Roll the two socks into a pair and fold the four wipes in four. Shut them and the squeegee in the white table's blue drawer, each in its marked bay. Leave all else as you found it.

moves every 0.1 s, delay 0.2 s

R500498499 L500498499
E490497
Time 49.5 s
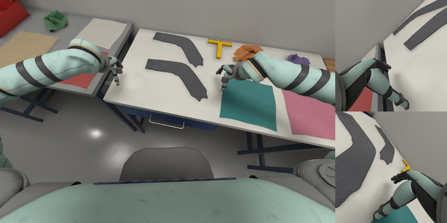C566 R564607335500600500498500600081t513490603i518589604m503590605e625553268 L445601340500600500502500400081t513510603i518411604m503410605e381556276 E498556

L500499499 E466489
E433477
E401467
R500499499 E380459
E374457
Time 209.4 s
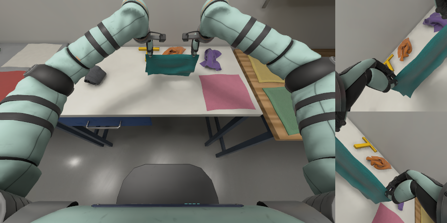C560 R530579369500600500501500600000t514536602i518548604m503548604e588548299 L480579369500600501499501400000t514465602i518452604m504451604e421555303 E500550

hold
hold
hold
hold
hold
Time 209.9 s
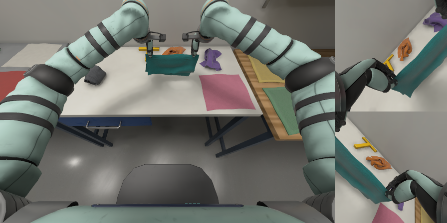C560 R530579369500600500501500600000t514536602i518548604m503548604e588548299 L480579369500600501499501400000t514465602i518452604m504451604e421555303 E500550

hold
hold
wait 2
Le507511500
Le512521499
L500499499e515524499
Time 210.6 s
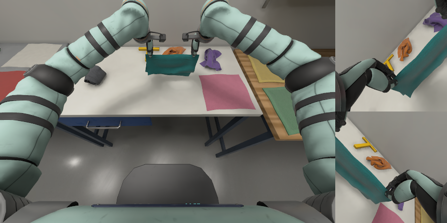C560 R530579369500600500501500600000t514536602i518548604m503548604e588548299 L480579369500600501499501400000t514465602i518452604m504451604e421555303 E500550

R500498497 L499499497500500500500e513521498
R500498492499500500500 L499499492499500500500e506513498
R500498486498500500500 L500498486498500500500
R500499480498500500500 L500499480498500500500
R499499477497500500500 L500499477497500500500
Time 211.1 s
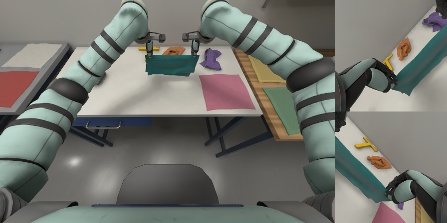C560 R530579367500600499501501600000t514536602i518548604m503548604e588547298 L480579367500600499499499400000t514465602i518452604m504451604e426565301 E500550

R499500476496500500500 L499500476497500500500e490498498
R499500477497499500500 L499500476497500500500
R500500477497500500500 L500500477496500500500
R500501477496500500500 L500500478496500500500
R501501478496500500500 L500501478496500500500
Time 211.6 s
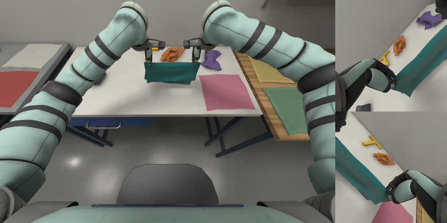C560 R530580355500600494501506600000t514536602i518548604m503548604e593546296 L480580355500600495499495400000t514465602i518452604m504451604e421566300 E500550

R500501478496500500500 L500501477496500500500
R500501478496500500500 L499501478496500500500
R499502478497500500500 L499502478496500500500
R499503477497500500500 L500503477496500500500
R500505477496500500500 L500505477496500500500
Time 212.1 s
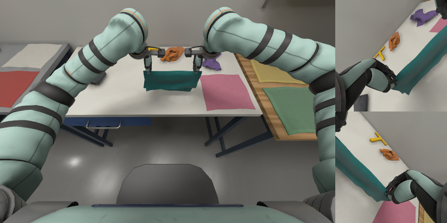C560 R530581343500599488501512599000t514536602i518548604m503548604e598544294 L480581343500599488499488401000t514465602i518452604m504451604e416564299 E500550

R500507477495500500500 L500507477496500500500e495502498
R500509480495500500500 L500509480496500500500e497505498
R500510488496500500500 L500510489496500500500e499506498
R500510499496500500500 L500510499495500500500e503508499
R499510511496500500500 L500510510495500500500e508511500
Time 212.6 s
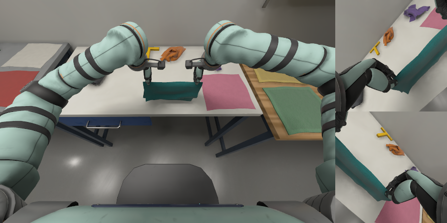C560 R530585331500598481501519598000t514536602i518548604m503548604e601544292 L480586332500598481499481402000t514465602i518452604m504451604e412564298 E500550

R499510519496500500500 L500510518496500500500e511513500
R500510522496500500500 L499510522497500500500e513512500
R500511521496500500500 L500511521496500500500e514511501
R500512518496500500500 L500512519496500500500e514510501
R500512517496500500500 L499512517496500500500e514509501
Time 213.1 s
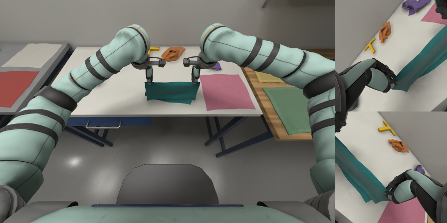C560 R530592339500596472501528596000t514536602i518548604m503548604e597548294 L480592340500596473499473404000t514465602i518452604m504451604e416569298 E500550

R500512517496500500500 L499512516496500500500
R500512517496500500500 L500513516496500500500
R500512516496500500500 L500513516496500500500
R500513516496500500500 L500512516496500500500
R500513516496500500500 L500512516496500500500
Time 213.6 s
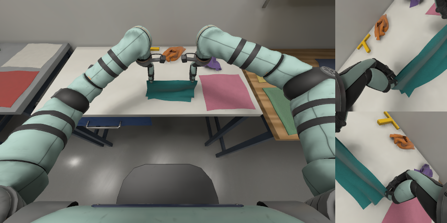C560 R530600349500593463501537593000t514536602i518548604m503548604e591553297 L480600350500593463499463407000t514465602i518452604m504451604e424572298 E500550

R500513516496500500500 L500513517496500500500
R500513516496500500500 L500513516496500500500
R499513516496500500500 L500513515496500500500
R499513516496500500500 L500513516496500500500
R500512517496500500500 L500512516496500500500
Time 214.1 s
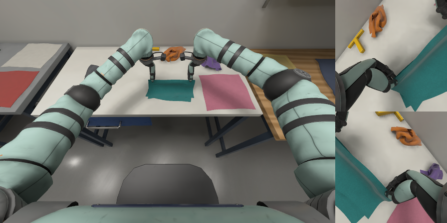C560 R530608359499589455501545589000t514536602i518548604m503548604e581557300 L480608359499589455499455411000t514465602i518452604m504451604e433571300 E500550

R500511517496500499500 L500512516496500500500
R500510515497500499500 L500510515497499500500
R500507511499500500500 L500506511
R500504505500500500500 L499503504e535474500
L498499499501500500500e520485499
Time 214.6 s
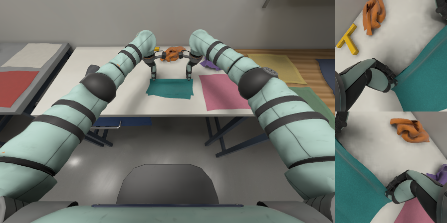C560 R530615368500585447501553585000t514536602i518548604m503548604e563559303 L481615368500585447499447415000t514465602i518453604m504451604e449562303 E500550

R500498498 L498497496
hold
hold
hold
hold
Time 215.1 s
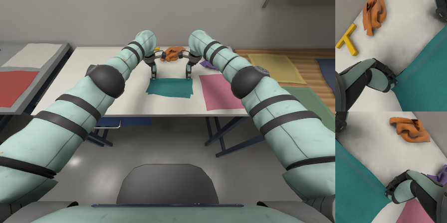C560 R530616370500585447501553585000t514536602i518548604m503548604e558558304 L480616370500585447499447415000t514465602i518453604m504451604e458555303 E500550

R501497495
R501497494
Le503499499
hold
hold
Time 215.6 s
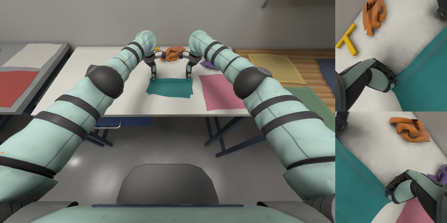C560 R530616369500585447501553585000t514536602i518548604m503548604e560559304 L480616370500585447500447415000t514465602i518453604m504451604e457556303 E500550

hold
R500497498502500500500 L499498497502500500500e487512501
R500497498505500500500 L499497497505500500500e473524502
R500498497506500500500t500505499i500494499m500499500 L499497496506500500500t500494498i500506498m500502499e474523501
R500497497505500500500t499496501i500501500m500502500 L499497496505500500500t499503501i500499500m500498501e482515499
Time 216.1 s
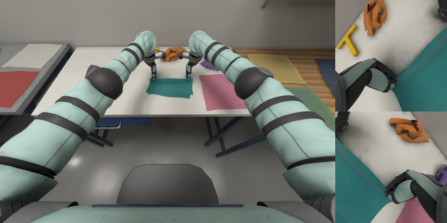C560 R530616369500586449501551586000t514536602i518548604m503548604e560559304 L480617370500586449500449414000t514465602i518453604m504451604e456558303 E500550

R500497498505500500500t499490502i500504501m500504501 L499497496505500500500t499509502i500495501m500496501e487511499
R500497498505500500500t499490502 L499497497506500500500t499510502i500494501
R501497498505500500500t500490502i500507501m500505501 L500497498506500500500t499510502i500493501m500495501
R500498497506500500500t500495501i500503500m500503500 L500498498505500500500t500504500i500497500m500498500
R500498498506500500500t500494500i500505500m500505500 L500497498505500499500t500505500i500496500m500495500
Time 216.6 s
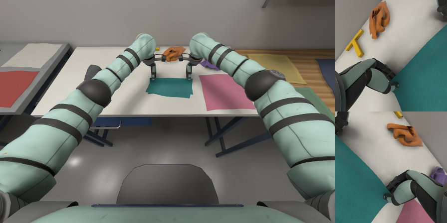C560 R530616369500591458501542591011t513528604i518552605m503552605e569560302 L480616370499591459500459409013t513473604i518448605m504447605e443567302 E500550

R500498498505500501500t500496500 L499498498505500499500
R500498498 Lm500497500
R499498499501500500500 L500498498
hold
hold
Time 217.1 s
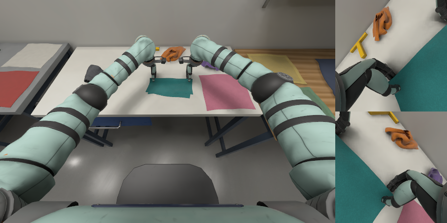C560 R530616369500594466501534594024t513521605i518557605m503557605e574561301 L480616370500594466499466406023t513478604i518443605m504442605e439571301 E500550

hold
R500498498
L499498498
L499498497
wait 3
R500497503504500500500t500499500i500502500m500502500 L500496503504500500500t500502500i500498500m500499500
R500495508508500500500t500498500 L500494508508500500500m500498500
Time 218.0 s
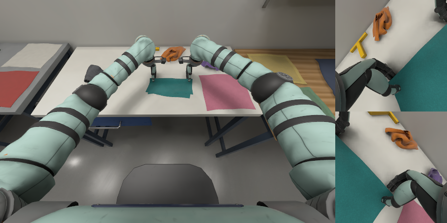C560 R530616369500594466501534594024t513521605i518557605m503558605e574561301 L480616370500594466499466406024t513479604i518443605m504442605e439571301 E500550

R501491508511500500500t500496500i500504500m500503500 L499491507512500500500t500504500i500496500m500497500
R502487505514500500500t500498500i500502500 L498487504514500500500t500502500i500498500m500498500
R503481500515500500500t500496500i500503500m500503500 L496481500515500500500t500504500i500497500m500497500
R506476496515500500500t500498500 L494477497515500500500t500502500
R508477494512500500500t500497500i500502500m500503500 L492477494512500500500t500503500i500498500m500497500
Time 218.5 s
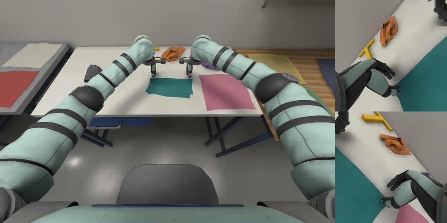C560 R531613373500598482501518598030t513518605i518561605m503560605e578561300 L480613374500598482499482402030t512482604i518439605m504439605e434573300 E500550

R509480492507500500500 L490479492508500500500
R511482488503500500500i500501500 L488483488m500499500
R512485484 L487486484
R511489484 L489489484
R509492487 L491492487
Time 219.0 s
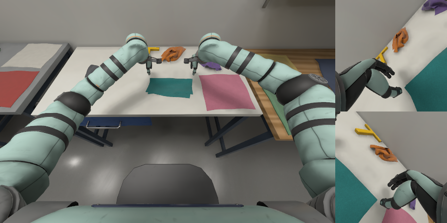C560 R536602371500600500501500600036t512515605i518563605m503564605e591558296 L475602372500600501499501400036t512485604i518437605m503436605e423575297 E500550

R504496492 L495496492
R501498497
hold
hold
hold
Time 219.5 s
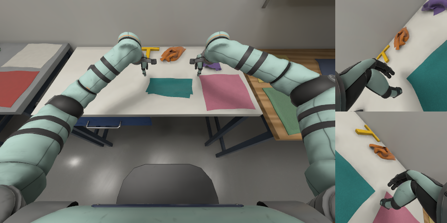C560 R539599366500600500501500600036t512515605i518563605m503564605e596556294 L471599367500600500499500400036t512485604i518437605m503436605e417576295 E500550

hold
R499498500
hold
hold
hold
R497505491503500500500e503502498
